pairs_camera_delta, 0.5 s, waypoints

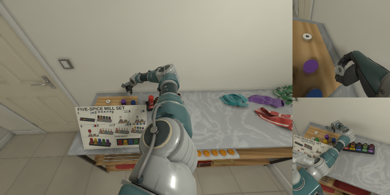R -158 -52 923, 0 71 71, -63 -55 55, 29, tips 15 23 124, 24 67 126, 6 66 125, -10 43 56, -22 42 51. Base. Head -70 45. Camera 709, 0 -71 -71

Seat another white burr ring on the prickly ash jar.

position x=+184 y=-14 z=-34 rotation rx=-3.1 ry=+4.9 rz=+2.7 grip=-15 thumb thumb_x=+1 thumb_y=+13 thumb_z=-3 index index_x=-1 index_y=-9 index_z=-2 middle middle_x=+0 middle_y=-5 middle_z=-2 ring ring_x=+0 ring_y=+0 ring_z=+0 little little_x=+0 little_y=+0 little_z=+0 | head pan=+0.1 tilt=+0.0
